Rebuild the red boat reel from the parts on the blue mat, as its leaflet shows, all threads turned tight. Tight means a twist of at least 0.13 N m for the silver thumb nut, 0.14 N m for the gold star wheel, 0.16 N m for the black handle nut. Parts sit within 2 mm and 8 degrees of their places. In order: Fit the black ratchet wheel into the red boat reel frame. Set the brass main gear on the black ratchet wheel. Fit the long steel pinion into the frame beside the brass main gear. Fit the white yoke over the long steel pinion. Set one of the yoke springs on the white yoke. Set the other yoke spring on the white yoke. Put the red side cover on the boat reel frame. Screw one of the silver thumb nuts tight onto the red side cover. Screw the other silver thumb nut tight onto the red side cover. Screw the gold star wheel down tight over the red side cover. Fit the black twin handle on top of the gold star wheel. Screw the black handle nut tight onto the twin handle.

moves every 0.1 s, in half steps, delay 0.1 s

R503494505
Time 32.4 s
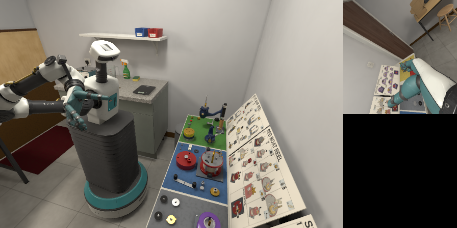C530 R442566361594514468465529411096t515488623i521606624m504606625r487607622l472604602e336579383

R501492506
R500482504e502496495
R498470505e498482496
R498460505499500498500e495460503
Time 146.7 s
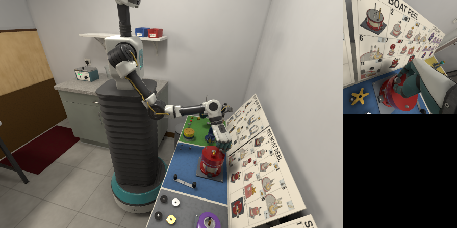C530 R570646408500600500551501414013t515527624i516566626m506545563r490542556l478542551e483614451

R498498502500392500500m500499508r500499507l501498506
R498496502500392500500l500500503
R498496500500392500500m500499504l500500503
R498496500502392500500m500500502r500500502l500500502
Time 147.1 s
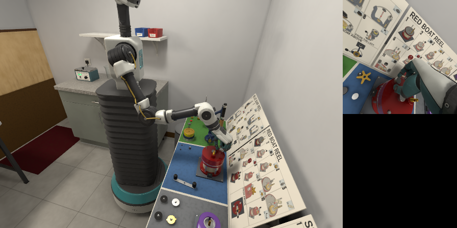C530 R570646408500600499596500473013t515527624i516567626m506544571r490540563l478540556e472617438

R500496502502392500500m500500502r500500502
R500496502502394500500m500500502r500500502
R498496502502396502500l500500501
R498496500502404502500
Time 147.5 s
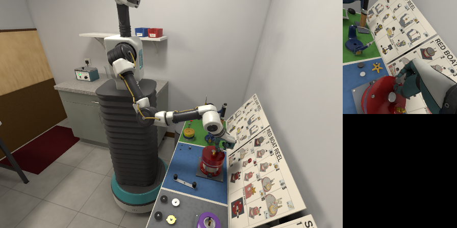C530 R570646408500600499589500545013t515527624i516567626m506543574r490540565l478540558e474609424

R498494500502416500500
R498496502502424500500l501499501
R497494505500444500500
R497494505500472500500
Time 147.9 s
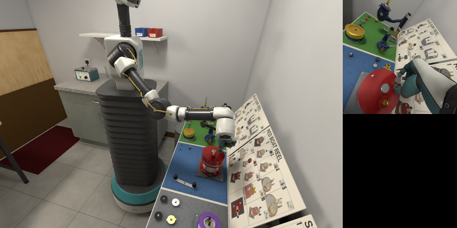C530 R570646408500600500547500588013t515527624i516566626m506543574r490540566l479539559e492593423

hold
hold
hold
Rt501504500i500494499
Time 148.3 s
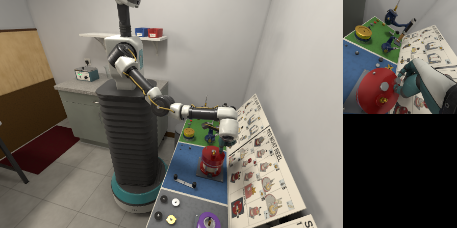C530 R570646408500600500544500590013t515527624i516566626m506543574r490540566l479539560e493592423

hold
R498496502500506500500t500504500i500494500
R498496500498516500500t500499500i500499500
R496496501498540500500t500506498i500494498m500500499r500500499l500500499
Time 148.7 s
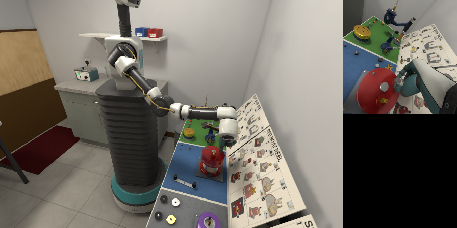C530 R570646408500600500546500589009t515529624i516563626m506543574r490540566l479539560e493592423

R496496501500564500500t501513496i502487495m500500497r500500497l500500497
R494496503500580500500i502488496l501500497
R496496503500592498500t502513497i502487496m500500497r500500497
R496496503500600498500t503514496i502484495m500500497r500500497l501501498
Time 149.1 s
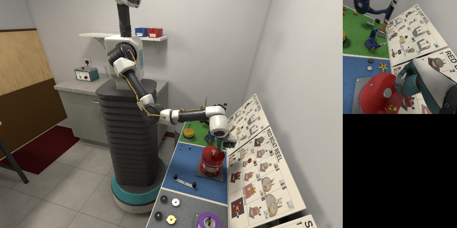C530 R570646408499600500581501559006t514532623i516562625m507543572r490540563l479539557e481603422

R496496503500606498500i502484494m500500497l500500498
R498496502500606500500m500500497r500500497l500500498
R499496504498608500500m500500497r500500497l500500498
R498496502498610500500
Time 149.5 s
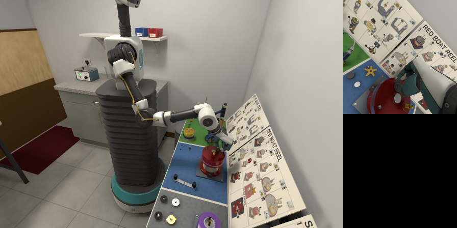C530 R570646408500600501600500490006t514532624i515562625m507544568r490540560l479539554e471614429

R498494502498610500500m500500497r500501497l500501498
R498494502498608500500
R499496504498608500500m500500497l500501498
R499496504498608502500
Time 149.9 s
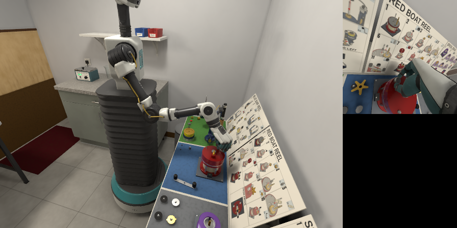C530 R570646408501600501565500424006t514532624i515562625m507544565r491541557l479540552e476617445

R499494504498608502500m500501498r499501499l500501499
R499494504498606502500
R499494504498600502500
R499494504498592502500r500502499
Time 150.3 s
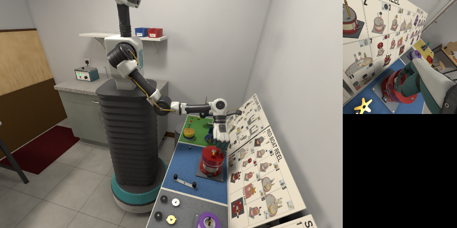C530 R570646408501600500496500400007t514531624i515562625m507545563r490542556l478541551e490608453

R498494502498562500500
R498492502498528500500
R498492502500506502500t504515495
hold
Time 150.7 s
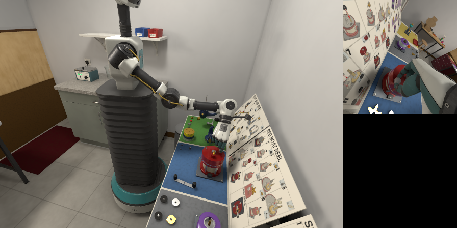C530 R570646408500600499461499408007t514531624i515562625m507545563r490543555l478541551e501597454

R498494502
R498494502500498500500t502509497i501491497
R498494502500492500500t500502500i500498500
R498494502500476498500t500498500i500502500
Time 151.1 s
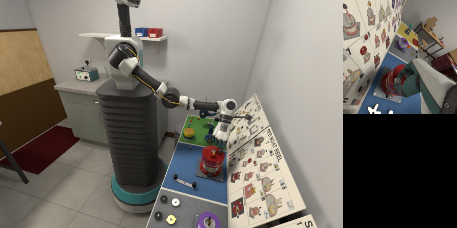C530 R570646408500600500462500408007t514531624i515562625m507545563r490543555l478541551e502596454

R498494502500446498500t500497500i500502500
R496496503500420500500
R496498503500404500500
R496498503500394500500
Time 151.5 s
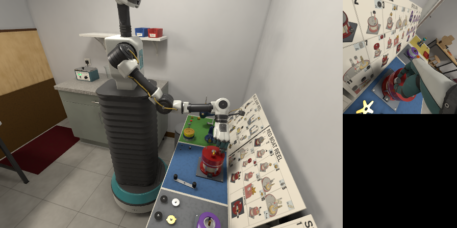C530 R570646408500600500503500400011t514528624i515565625m507545563r490543555l478541551e493606454

R498496502500394500500
R498496500498392500500
R498496502500392500500
R498498502500392500500m500500502r500499501l500499501
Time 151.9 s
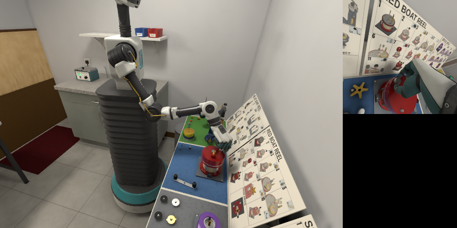C530 R570646408500600500570500429011t514528624i515565625m507545563r490543555l478541551e479616448

R498496502500392500500i500501500m500499503r500499502
R498498500500392500500m500500502
R498496500502392500500t501499500m500501504r500500503l500500503
R498496500502392500500t501499501i500501500m500500504r500499503l501499503
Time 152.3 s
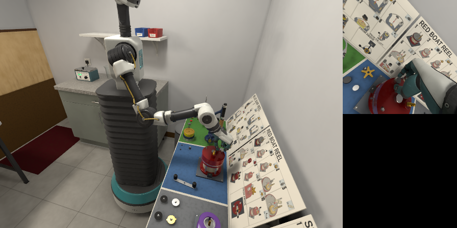C530 R570646408500600499600500497012t514528624i515566625m507544565r490542557l478541552e471615433

R498496502502394500500r500497504l501499506
R500496502502398502500m499500502r500497504
R500494502502408502500m499500502r500498504
R498494502502418500500r500500502l500500502
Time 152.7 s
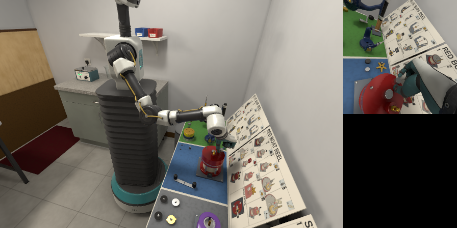C530 R570646408500600499577501564013t515527625i515567625m506544569r490539562l479539558e479605422

R496496503500428500500m500500502r500500502
R497494505500454500500m500500502
Rm500500502r500501502
Rm500500502
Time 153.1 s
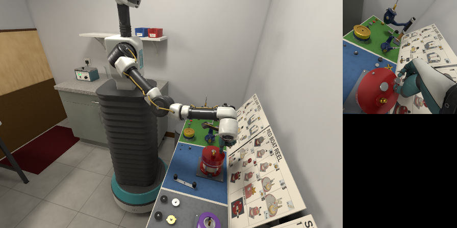C530 R570646408500600500545500590013t515527625i515567625m506544571r490539565l478539559e492593423

R496496501500500500500m500500502
Rm500500502
hold
Rm500500501
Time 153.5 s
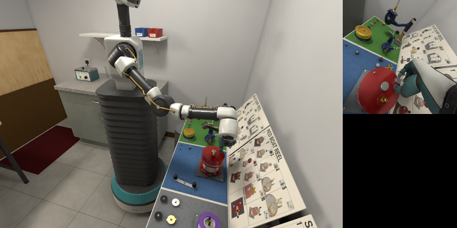C530 R570646407500600500544500590013t515527625i515567625m506544574r490540566l478539559e493592423

Rt500506500i500496500
hold
R499496504500502500500t500506500i500496500
R499496504500508500500t500501500i500495500
R498496502500526500500t501507498i501494499
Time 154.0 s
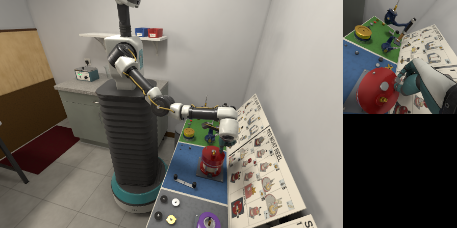C530 R570646408500600500545500589008t515531625i515564626m506544574r490540566l478539559e493592423

R496498503500554500500t501514495i501489496m500500497r500500497l501500498
R496498503500574500500t502520493i502485494
R494496503500586498500m500500497r500500497l501500497
R496496503500594498500t504519494i502484495m500500497r500500497
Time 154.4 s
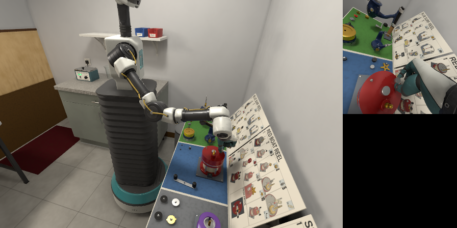C530 R570646408499600500571501571006t513532624i515562625m506544572r490540564l479539558e483601422

R499496504500602500500i503484495m500500497r500500497l500500498
R499496504500608500500t505517495m500500497r500500497l500500498
R499496504498608500500
R499496504498608500500m500500497r500500497l500501498
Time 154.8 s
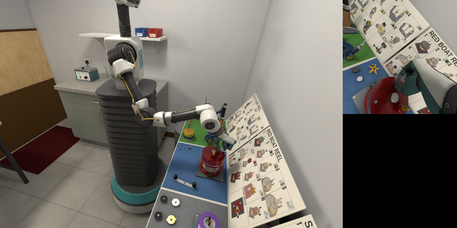C530 R570646407500600501600500509005t513533624i516563625m506544569r491540561l479539555e472613427

R501496504498608500500
R501496504498608500500m500500497r500501498l500501498
R501496504498610500500
R501496504498610500500t506518494m500501497r499501499l500501498
